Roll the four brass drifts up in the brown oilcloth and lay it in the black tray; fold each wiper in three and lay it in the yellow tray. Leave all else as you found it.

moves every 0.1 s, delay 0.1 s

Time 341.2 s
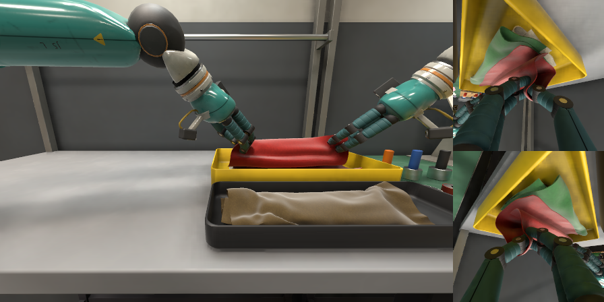C512 R563513337446571545436500423000t500498645i512504646m488504647e634455249 L509514338555571545437500578000t500503646i512496647m488495647e405474292 E500513

R500508492498499497500 L500507489498501503500
R500508492498499497500 L500507489498501503500
R500508493498499498500 L500506491498501502500
R500507494498499499500 L500506493498501502500
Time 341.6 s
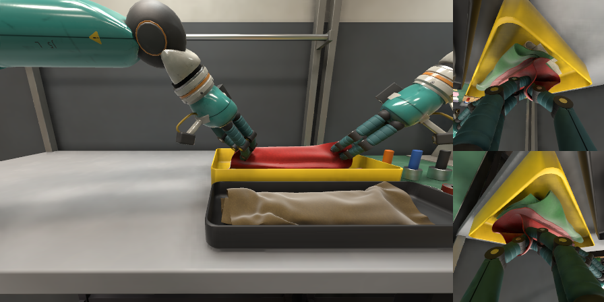C512 R563516334448574543437500422000t500498645i512503646m488505648e634455249 L509517333553574542438500578000t500503646i512496647m488495647e405475292 E500513

R500505496499499499500 L500505494
R500504497499499499500 L500503495499501501500
hold
hold
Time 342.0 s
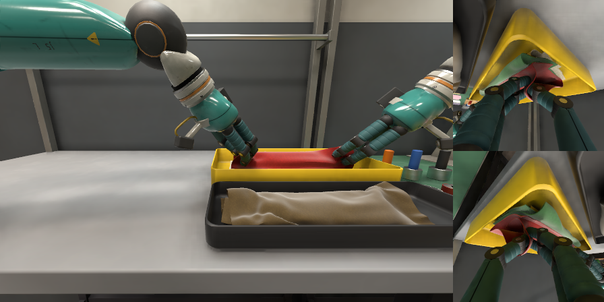C512 R563519332448575541438500421000t500498645i512503646m488505648e634455249 L509519331552576540439500579000t500503646i512496647m488495647e405475292 E500513

hold
R500496503501500500500 L499496505502501498500
R501493506501500501500 L499492509504503497500
R501490509502500503500 L499488514505505496500e493495497
R500488511503500504500 L499485517506506494500e492495496
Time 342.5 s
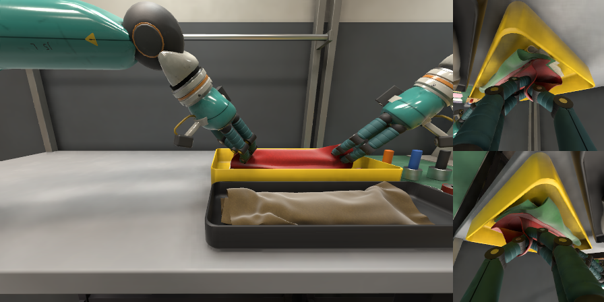C512 R563517333448575541438500421000t500498645i512503646m488505648e634455249 L509517332554573541441499580000t500503646i512496647m488495647e404475292 E500513

R500486512503501504500 L499485517506506494500
R500485512503501504500 L499486516507507494500
R501486512504501504500 L499488515507507494500
R501487512504501504500 L499489514507506494500
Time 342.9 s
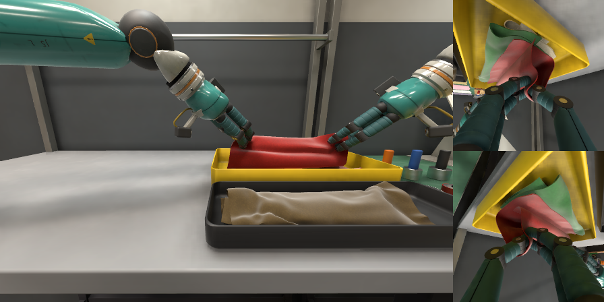C512 R563511338444570545438500422000t500498645i512503646m488505648e634455250 L509510340564565541448496586000t500503646i512496647m488495647e401474290 E500513

R500488511504501504500 L500490512506505494500
R500490510503501504500 L500492511506504495500
R501493508502500503500 L500495508505504496500
R501495505502500502500 L499497505503503497500
